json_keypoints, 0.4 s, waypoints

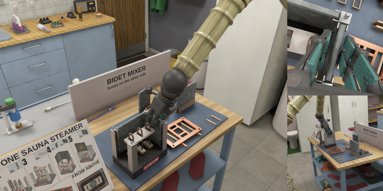R 690 46 171, 40 -6 -91, -13 -99 1, 25. Camera 221 668 788, 54 -64 -54, -77 -64 -2
{"arm": {"points": [641.8, 52.8, 280.5, 692.8, 68.2, 170.6, 686.9, 23.1, 171.0]}}

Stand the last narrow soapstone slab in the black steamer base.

{"arm": {"points": [646.1, 50.0, 331.5, 696.6, 64.8, 221.3, 690.2, 19.8, 221.7]}}
